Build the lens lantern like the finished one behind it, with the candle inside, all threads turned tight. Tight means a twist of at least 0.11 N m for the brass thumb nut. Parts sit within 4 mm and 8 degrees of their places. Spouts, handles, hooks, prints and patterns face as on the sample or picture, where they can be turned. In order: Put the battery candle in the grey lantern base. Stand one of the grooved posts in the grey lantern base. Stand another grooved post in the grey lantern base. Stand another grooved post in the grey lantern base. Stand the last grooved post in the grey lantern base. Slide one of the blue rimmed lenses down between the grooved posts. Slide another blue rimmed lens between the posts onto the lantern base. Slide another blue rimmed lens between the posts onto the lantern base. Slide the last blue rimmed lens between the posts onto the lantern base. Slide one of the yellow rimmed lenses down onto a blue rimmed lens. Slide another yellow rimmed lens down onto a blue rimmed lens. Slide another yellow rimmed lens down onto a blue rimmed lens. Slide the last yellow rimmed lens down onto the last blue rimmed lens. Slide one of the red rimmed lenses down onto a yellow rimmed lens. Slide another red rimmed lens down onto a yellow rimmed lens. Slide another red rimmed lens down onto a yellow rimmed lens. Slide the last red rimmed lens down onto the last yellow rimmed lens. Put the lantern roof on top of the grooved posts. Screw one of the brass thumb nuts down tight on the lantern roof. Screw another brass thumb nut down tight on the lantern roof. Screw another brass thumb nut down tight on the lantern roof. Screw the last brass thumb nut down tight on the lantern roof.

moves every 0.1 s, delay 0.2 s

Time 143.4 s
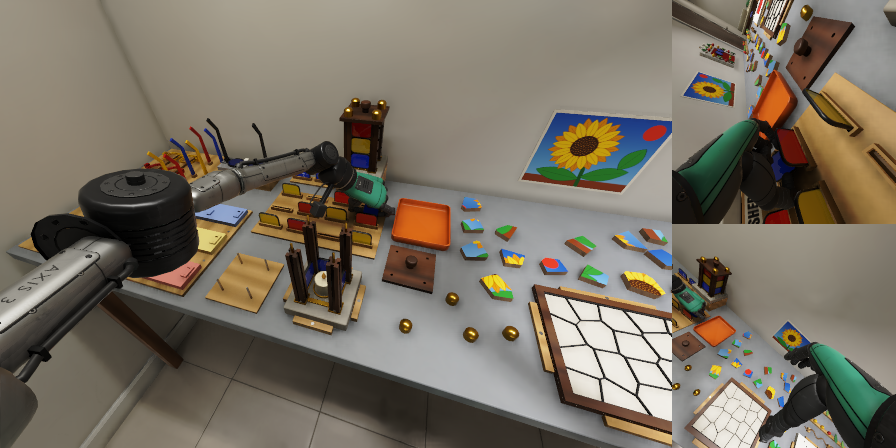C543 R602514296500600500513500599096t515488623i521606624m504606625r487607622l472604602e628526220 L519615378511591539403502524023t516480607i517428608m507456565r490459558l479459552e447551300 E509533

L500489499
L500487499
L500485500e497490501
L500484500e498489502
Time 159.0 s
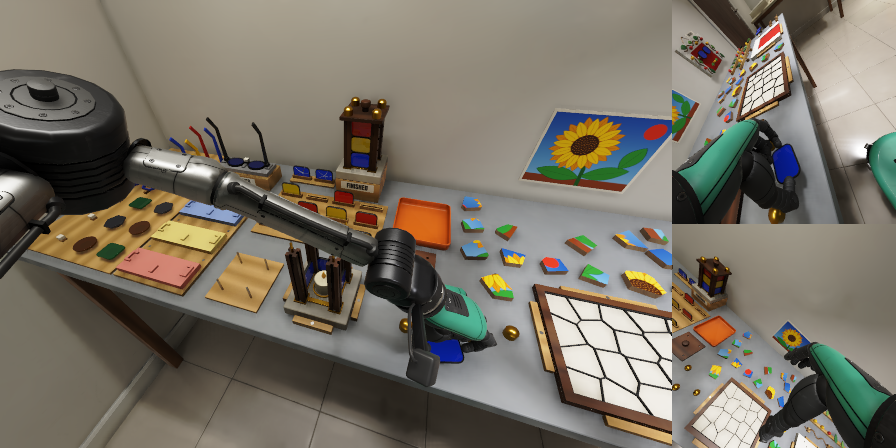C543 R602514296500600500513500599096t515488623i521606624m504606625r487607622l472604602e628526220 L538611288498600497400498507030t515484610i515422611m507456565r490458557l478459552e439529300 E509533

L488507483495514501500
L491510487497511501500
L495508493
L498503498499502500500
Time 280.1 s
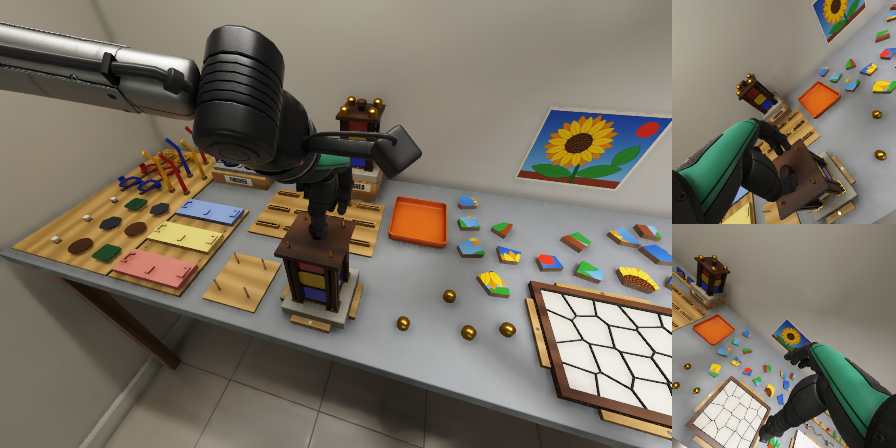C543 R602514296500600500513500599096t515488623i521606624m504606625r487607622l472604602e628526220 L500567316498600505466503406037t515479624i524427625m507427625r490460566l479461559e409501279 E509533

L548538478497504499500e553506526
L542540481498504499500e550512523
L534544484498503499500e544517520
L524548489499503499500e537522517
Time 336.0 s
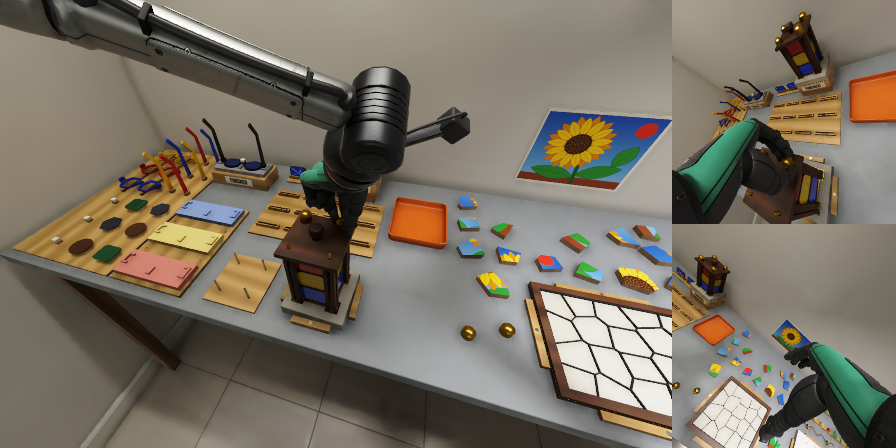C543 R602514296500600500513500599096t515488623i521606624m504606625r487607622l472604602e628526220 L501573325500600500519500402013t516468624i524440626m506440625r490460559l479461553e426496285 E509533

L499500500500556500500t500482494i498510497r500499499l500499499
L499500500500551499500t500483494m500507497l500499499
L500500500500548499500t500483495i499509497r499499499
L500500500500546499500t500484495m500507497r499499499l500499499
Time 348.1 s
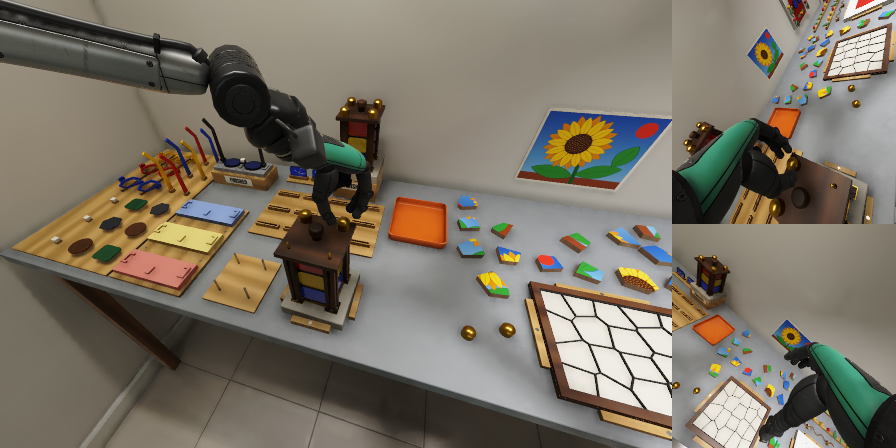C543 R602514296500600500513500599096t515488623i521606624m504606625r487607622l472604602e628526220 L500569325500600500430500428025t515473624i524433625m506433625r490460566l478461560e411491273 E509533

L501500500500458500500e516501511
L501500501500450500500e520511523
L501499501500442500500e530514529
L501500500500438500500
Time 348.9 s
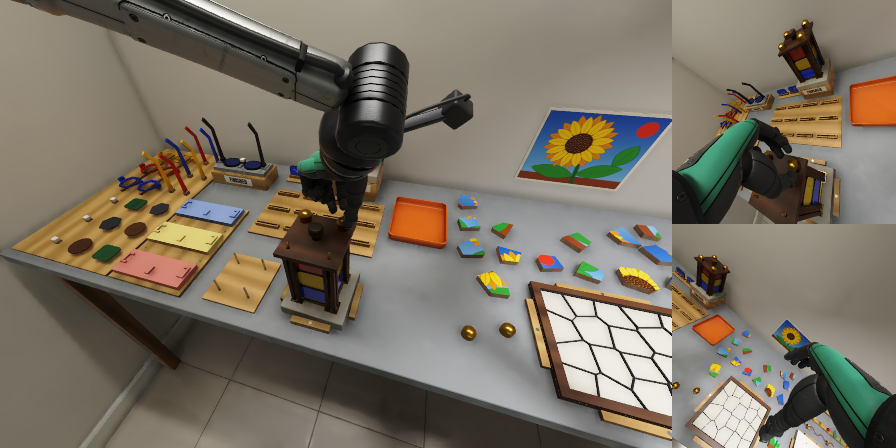C543 R602514296500600500513500599096t515488623i521606624m504606625r487607622l472604602e628526220 L500569325500600501566501425025t515473624i524433625m506433625r490460566l478461560e437491284 E509533

L500503499498440500500e539516511
L500503499499451500500
L500505499499465500500
L499507498499481500500
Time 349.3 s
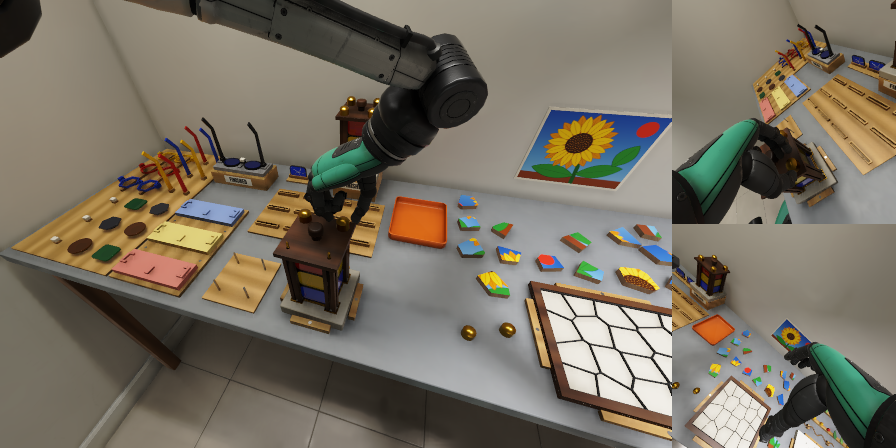C543 R602514296500600500513500599096t515488623i521606624m504606625r487607622l472604602e628526220 L501570324500600500600500491025t515473624i524433625m506433625r490460566l478461560e452496288 E509533

L500506499
hold
L500504499m500499501
hold
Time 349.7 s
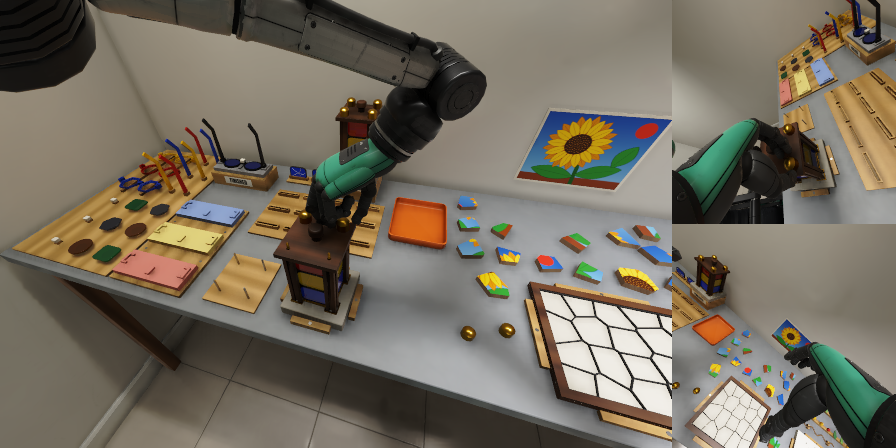C543 R602514296500600500513500599096t515488623i521606624m504606625r487607622l472604602e628526220 L501571324499600500600501502024t515473624i524433625m507434624r490460566l478461560e455499290 E509533

Lm499498501
Li500501500m499500501
L499502499t500496500i500505500m499504500
L499503499
L499503499t500496500i500505500m500505500
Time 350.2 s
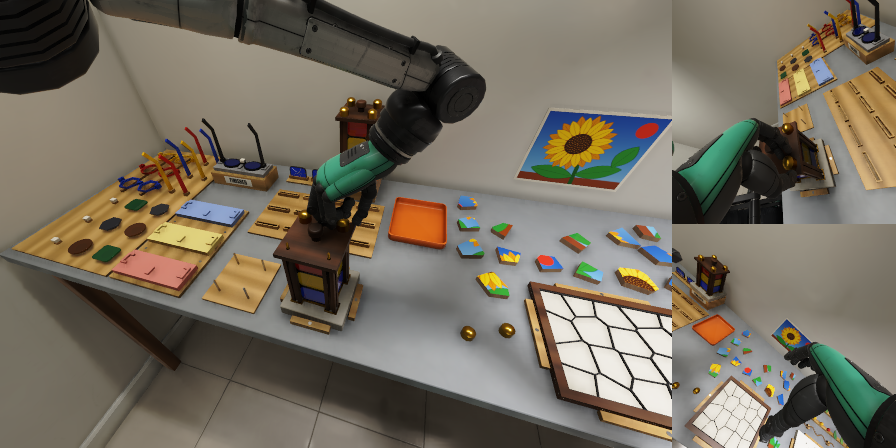C543 R602514296500600500513500599096t515488623i521606624m504606625r487607622l472604602e628526220 L501572324499600499600501501020t515471624i524436625m506437625r490460566l478461560e455499290 E509533

Lt500499500m500500501
L500502499500510500500t501488496i499506498m500505498r500500498l501500499
L500501499500523500500t502476491i498511496m499510495r500500497l501500497e492491495
L500500500500539499500t503471488i497513495m499513493
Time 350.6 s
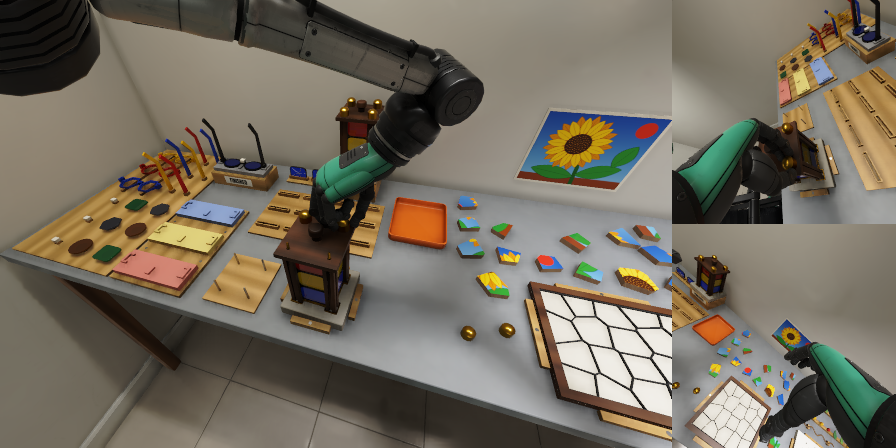C543 R602514296500600500513500599096t515488623i521606624m504606625r487607622l472604602e628526220 L501572324499600499600501498015t515469624i524439625m506439625r490460566l479461559e454499290 E509533

L500500500500552499500t502477492i498511496m499510495r500500497l501500497
L500499500500560500500t501479492i498510496r500500497e461487492
L499499500500562500500t502476490i498512495m500511494l500500498
L499499500500561500500t502474489i498513495m500512494r500500497l500500498e448496490
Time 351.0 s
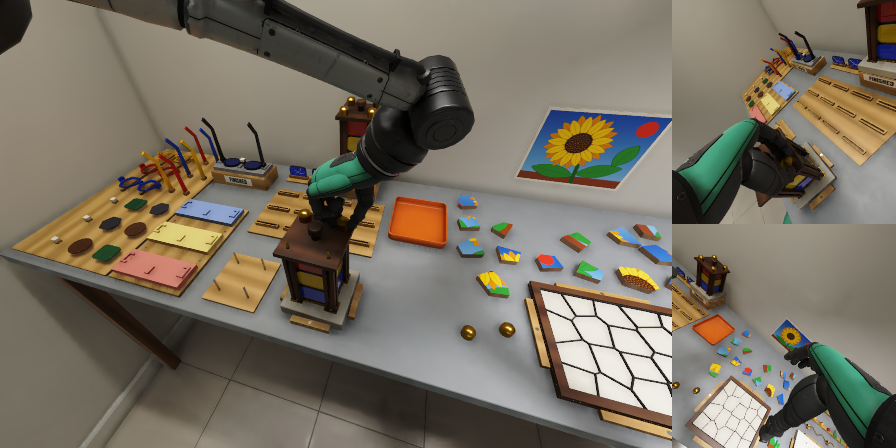C543 R602514296500600500513500599096t515488623i521606624m504606625r487607622l472604602e628526220 L501573325500600500570500429013t516468624i524440625m505440624r490460561l479460556e444494287 E509533

L499499500500561500500i498512496m500511495l500500498
L500499500500562500500t502475490r500499497l500499498e440513490
L499499500500562499500l500499498
L499499500500557499500t501477491i498511496r500499498l500499498e449524490
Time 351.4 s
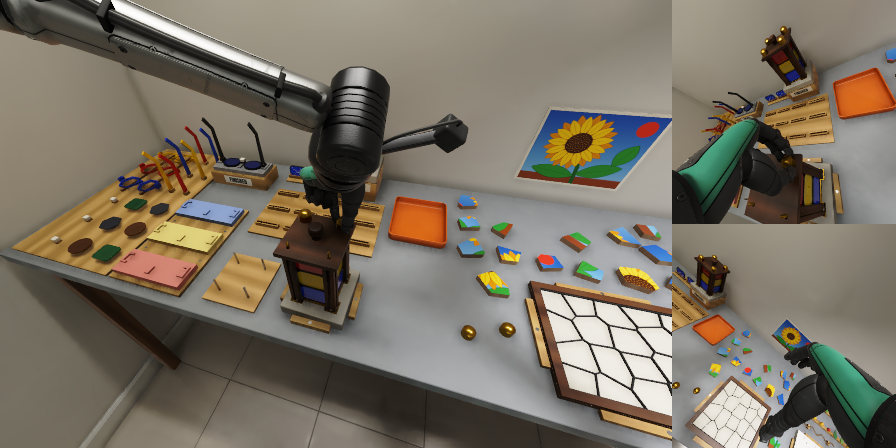C543 R602514296500600500513500599096t515488623i521606624m504606625r487607622l472604602e628526220 L500573325499600500502500400013t516467624i524440625m506440624r490460559l479460553e422495283 E509533

L500499500500551499500
L500499501500547500500t501479492m500510495r500499499l500499499
L500499501500545499500i497510496
L500499501500544499500r499499499e485540508
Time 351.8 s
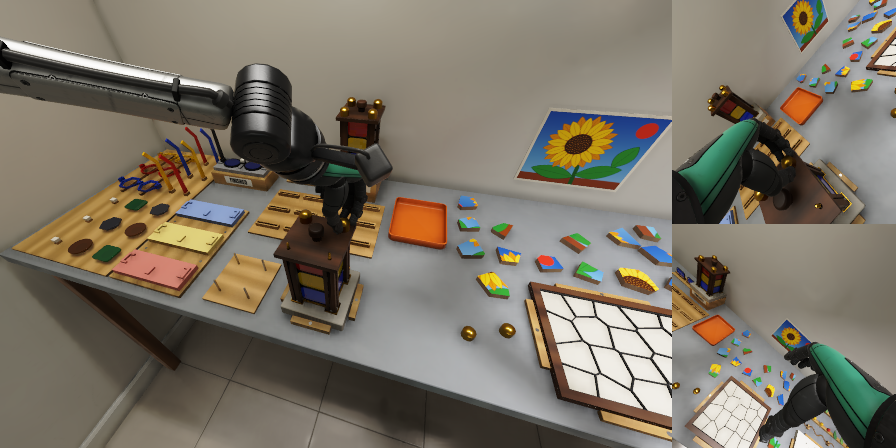C543 R602514296500600500513500599096t515488623i521606624m504606625r487607622l472604602e628526220 L500573325499600499428499431013t515468624i524440625m506439625r490458557l478459551e406506280 E509533

L501499501500545500500t501480492r499499499e490552515
L501499501500549500500t502479492e502559520
L500499501500553500500t502477491
L500499501500557500500
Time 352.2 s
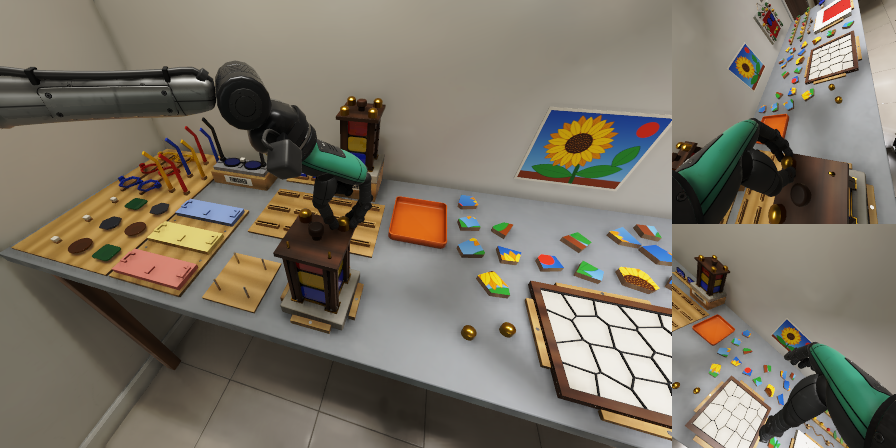C543 R602513296500600500513500599096t515488623i521606624m504606625r487607622l472604602e628526220 L501572324499600499401499489013t516468624i523440625m506440624r490458556l478458551e402524285 E509533

L501499500500560500500t500476491i498512496m499511495r500499500
L501499500499562500500t500476490i498513495
L501499500499563500500e555505523
L502499500500563501500e558496518
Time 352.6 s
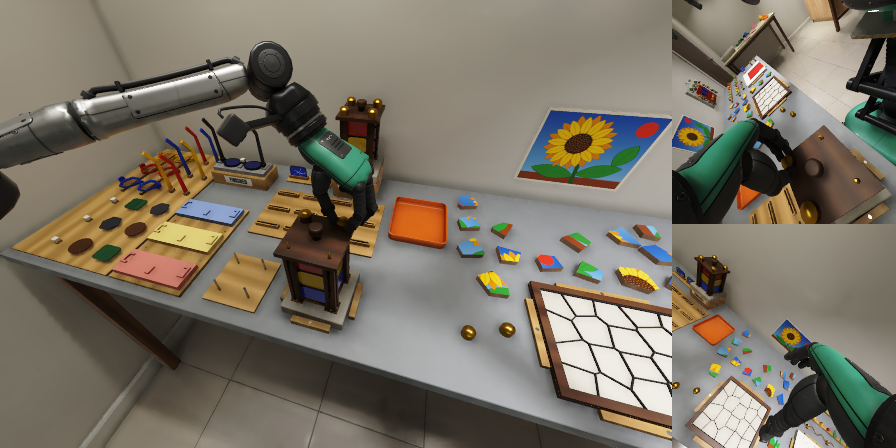C543 R602514296500600500513500599096t515488623i521606624m504606625r487607622l472604602e628526220 L500572324501600499425501566013t516467623i523439625m506439624r490457556l478458551e415533294 E509533

L502499499501563501500
L502499498501561501500e555490509
L502499498500559502500e549472501
L501499498500552502500e541457495
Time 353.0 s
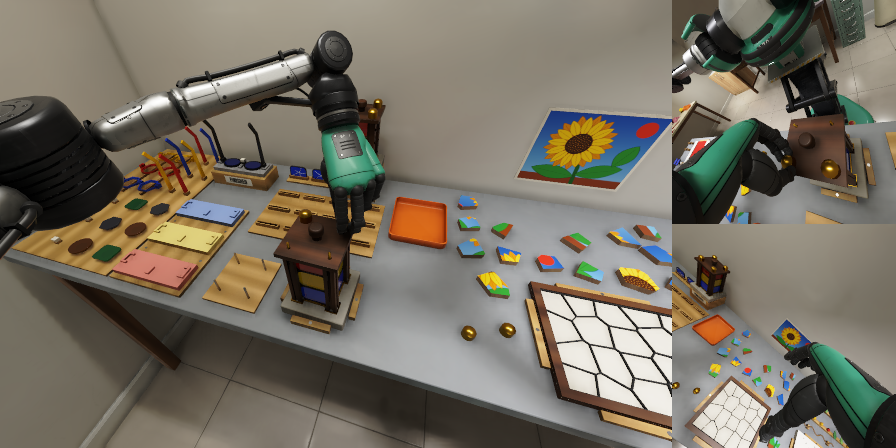C543 R602514296500600500513500599096t515488623i521606624m504606625r487607622l472604602e628526220 L500572325502600499490501600013t517467623i523439625m505440624r490457556l478458551e436532300 E509533

L501499498501543502500t498475490i498514495m500511495e533459492
L500499499501527502500e520472492
L500498499500513501500
L500499499500504501500t495476490m500510495
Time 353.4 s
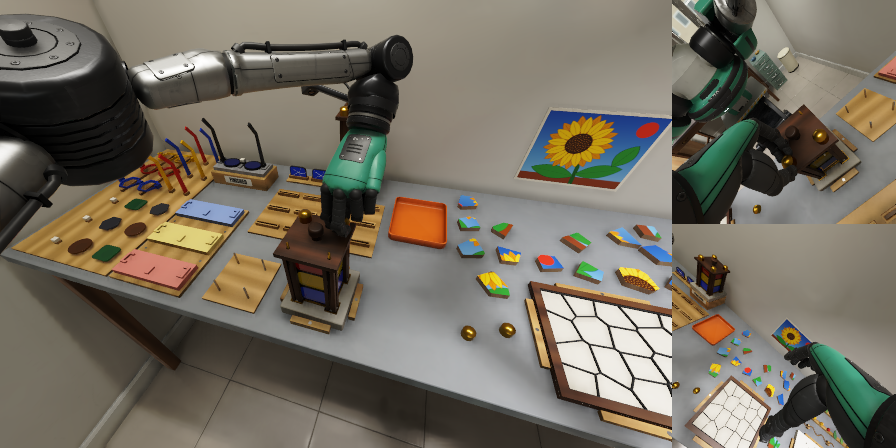C543 R602514296500600500513500599096t515488623i521606624m504606625r487607622l472604602e628526220 L501572324501600499547501588013t519467623i523438625m505441624r490457556l478458551e449518299 E509533

hold
hold
Lt494477490i498513495
Lt497479492i498512496m500508496
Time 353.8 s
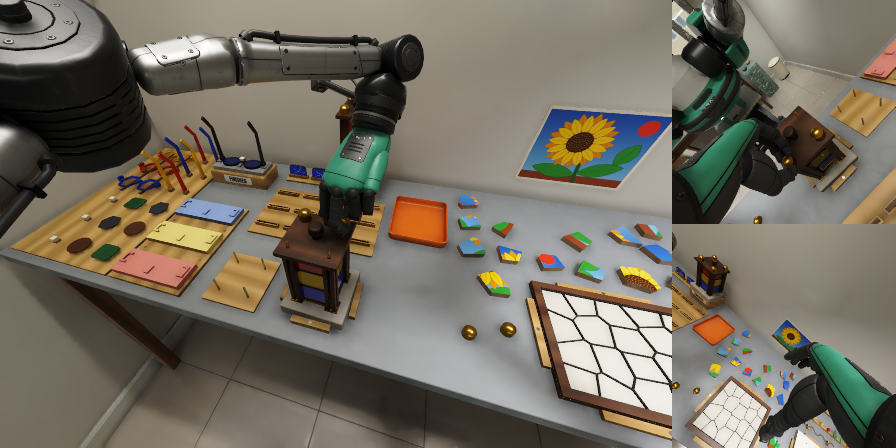C543 R602513296500600500513500599096t515488623i521606624m504606625r487607622l472604602e628526220 L501572324500600499549501587013t518467623i523439625m505441624r490457556l478458551e450516298 E509533

Lt497490497i499506498m500504498
Lt500501500i500499500m500499500
L500499499
Lt500501500i500498500m500498500
Lt499501500i500498500m500498500
Lm500498500
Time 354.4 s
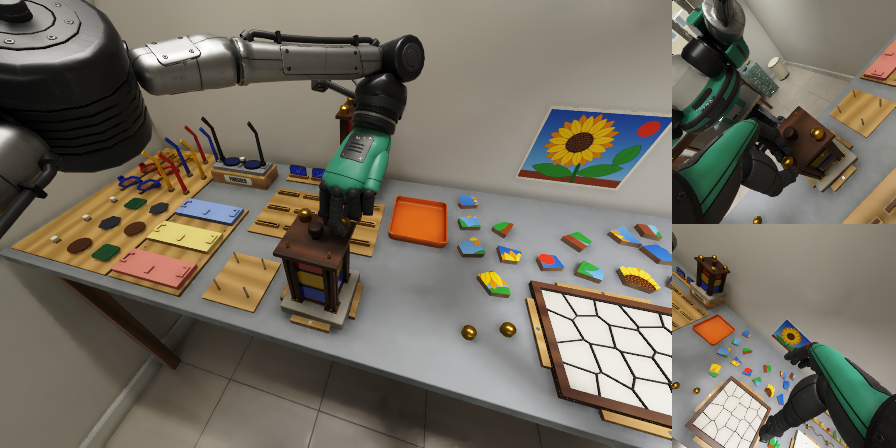C543 R602513296500600500513500599096t515488623i521606624m504606625r487607622l472604602e628526220 L501572324500600499550501587018t519470624i523436625m505439624r490457556l478458551e450516298 E509533

L499499500500491500500
L500499500500479500500
L499500501500464500500e481502501
L499500501500452500500t500500499
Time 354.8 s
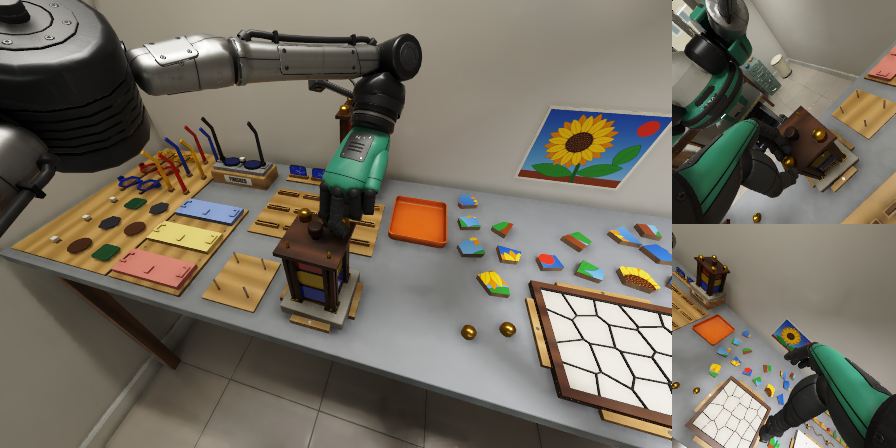C543 R602513296500600500513500599096t515488623i521606624m504606625r487607622l472604602e628526220 L501572324500600499538501592020t518471624i524435625m505437624r490457556l478458551e448517298 E509533

L498500501500445500500i500501500e460496497
L499500499500443499500t499501500i500501500m500498500r500502502l500501502e449504495
L499499500500442499500t498501501i500499500m501498501r500501504l500501503e443510492
L500499500500442499500m501498501r500503504l501503504
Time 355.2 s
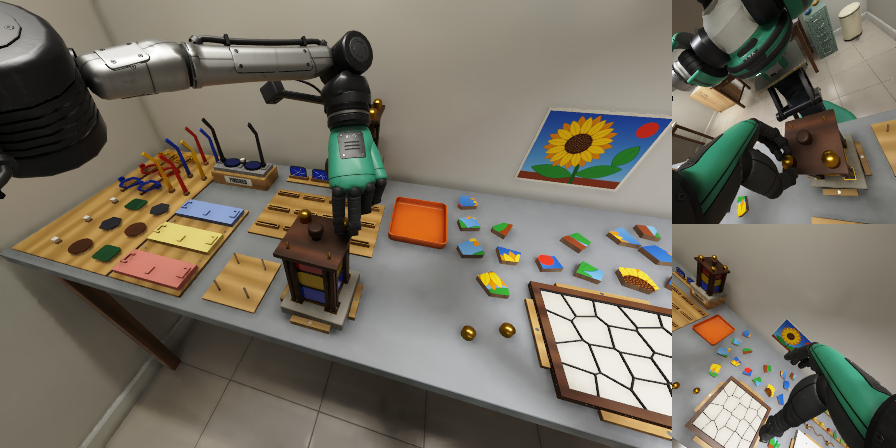C543 R602514296500600500513500599096t515488623i521606624m504606625r487607622l472604602e628526220 L501572324500600499469500595020t518471623i523436625m505437624r490457557l478459552e434517297 E509533

L500499499500449499500r500501506l501502503
L500499499500460499500t499500500m500499500l501501503e465493484
L500499499500475499500m500499500r500500504
Ll500500502
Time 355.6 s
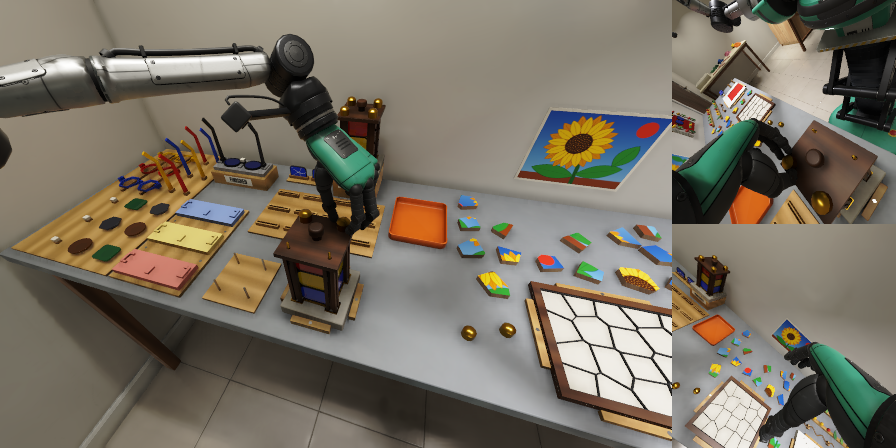C543 R602514296500600500513500599096t515488623i521606624m504606625r487607622l472604602e628526220 L501573325500600499412500548022t516472624i524434625m506435625r490460564l479461557e416519292 E509533

Lr500500502l500500502
L500500501500500500500t499500500
Ll501500501
hold
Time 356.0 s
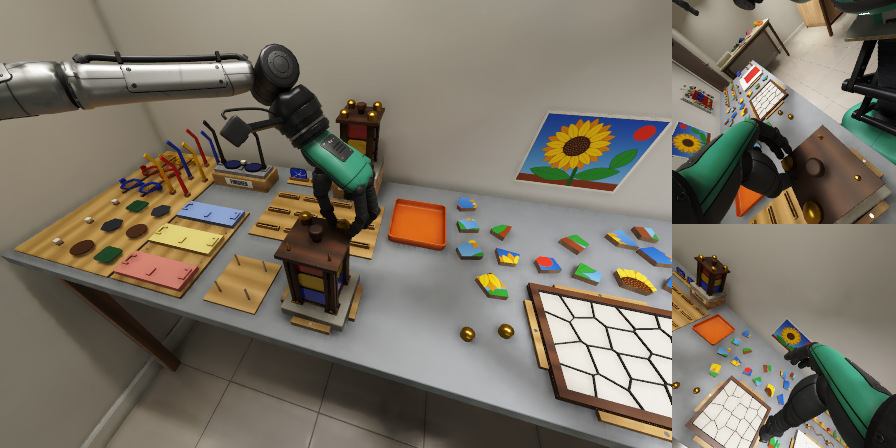C543 R602515296500600500513500599096t515488623i521606624m504606625r487607622l472604602e628526219 L501573325500600499410501543023t515472624i524434625m506434625r490460566l478461559e413518290 E509533

Ll500500501
hold
hold
Lt500497500i500503500m500504500
Lt500496500i500504500m500505500
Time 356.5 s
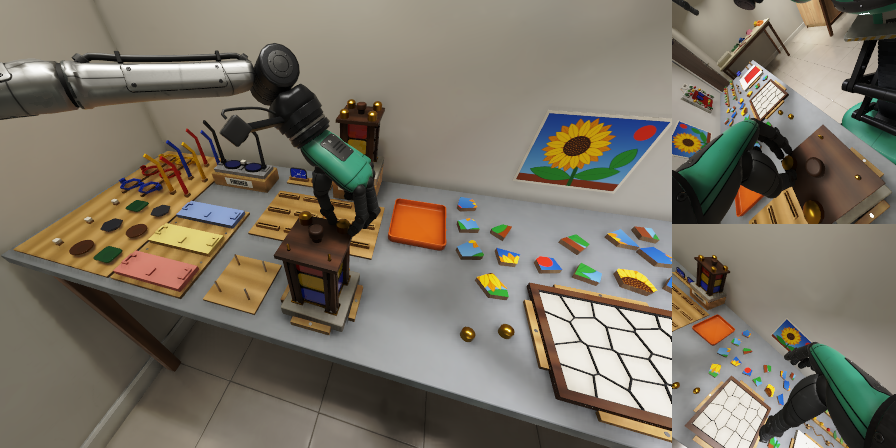C543 R602515296500600500513500599096t515488623i521606624m504606625r487607622l472604602e628526220 L501573325500600499410501543023t515472624i524434625m506434625r490460566l478461560e413518291 E509533

Lt500496500i500504500m500505500
L501500499t500501500i500504500m500505500
Lt500498500i500501500m500501500
Lt502485496i499506498m500505497r500500498l501499499
